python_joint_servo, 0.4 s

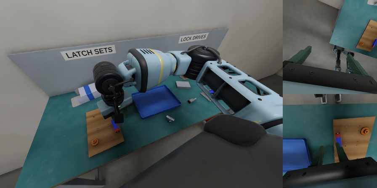R joints 123 24 -88 112 -88 92 81, 433 -56 69, 1 -1 -100, -11 99 -1, 36. L joints 19 128 33 112 130 -90 37, 403 338 275, 0 0 -100, 0 -100 0, 110. Torso joints 347. Base. Head -28 46. Camera 206 -37 429, 62 -32 -72, -46 -89 0
right.servo_j([2.141, 0.418, -1.542, 1.950, -1.541, 1.607, 1.421])
right.gripper.move(0.036)
left.servo_j([0.332, 2.226, 0.573, 1.961, 2.268, -1.568, 0.652])
left.gripper.move(0.110)
torso.move(0.347)
base.move(0.000, 0.000, 0.000)
head.move(-0.482, 0.798)

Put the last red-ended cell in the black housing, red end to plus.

right.servo_j([2.122, 0.322, -1.552, 1.875, -1.566, 1.593, 1.459])
left.servo_j([0.332, 2.225, 0.572, 1.962, 2.268, -1.568, 0.653])
